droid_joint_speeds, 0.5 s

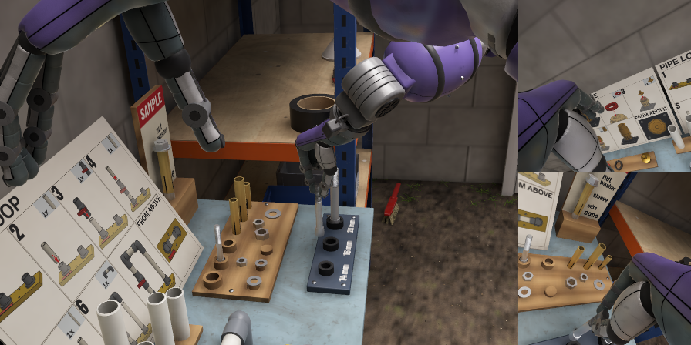R joints 90 97 -78 120 -132 74 -91, 396 -498 123, 0 -1 -100, 56 -83 1, 1, tips 15 33 124, 17 55 126, 7 45 63, -11 43 56. L joints 141 11 -78 63 -104 94 -130, 602 4 448, 0 0 -100, -100 0 0, 96, tips 15 12 123, 21 -106 124, 4 -106 125, -13 -107 122. Torso joints 435. Base. Camera 527 356 597, -4 -89 -45, -99 8 -7

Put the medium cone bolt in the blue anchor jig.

[-0.03, 0.07, -0.03, 0.08, -0.03, -0.04, 0.05, 1.00, 0.000, 0.000, 0.000, 0.000, 0.000, 0.000, 0.000, 0.000, 0.000, 0.000, 0.000, 0.000, 0.00, 0.00, 0.00, 0.01, 0.00, 0.00, 0.00, 0.00, 0.000, 0.000, 0.000, 0.000, 0.000, 0.000, 0.000, 0.000, 0.000, 0.000, 0.000, 0.000, 0.000, 0.000, 0.000, 0.000]
